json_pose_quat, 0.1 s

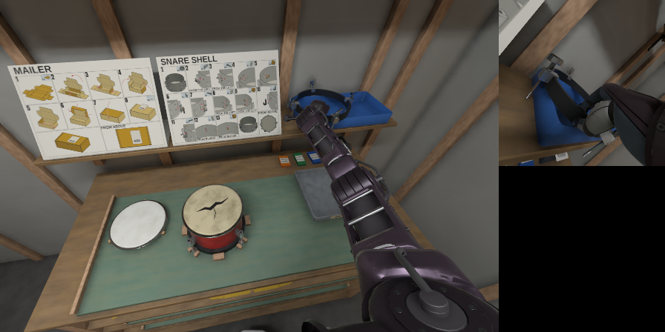R 666 -520 346, 34 -42 -84, 56 -63 54, 10, tips 13 32 104, 18 48 106, 5 61 105, -11 51 102, -23 56 92. Base. Head -22 46. Camera 128 -35 781, 64 -26 -72, -37 -93 0
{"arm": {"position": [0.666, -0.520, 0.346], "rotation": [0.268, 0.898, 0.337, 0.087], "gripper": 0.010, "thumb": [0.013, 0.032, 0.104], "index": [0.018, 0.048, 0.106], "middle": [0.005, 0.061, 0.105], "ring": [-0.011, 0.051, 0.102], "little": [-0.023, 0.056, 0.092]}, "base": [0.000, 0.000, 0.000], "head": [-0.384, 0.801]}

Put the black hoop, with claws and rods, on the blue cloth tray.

{"arm": {"position": [0.666, -0.520, 0.347], "gripper": 0.000, "thumb": [0.013, 0.036, 0.102], "index": [0.018, 0.045, 0.105]}, "head": [-0.382, 0.800]}
